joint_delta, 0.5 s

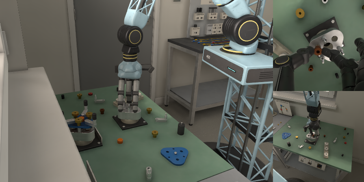R joints 8 34 14 123 -15 25 -55, 591 51 99, -1 3 -100, 30 95 3, 15, tips 0 -22 175, 30 95 176, 0 17 177, -30 94 176. Torso joints 479. Base. Camera 792 1020 562, -21 -89 -40, -98 22 2

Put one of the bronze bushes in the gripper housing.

R499513497495498500500485t500517493i500500500m500474488r500500500
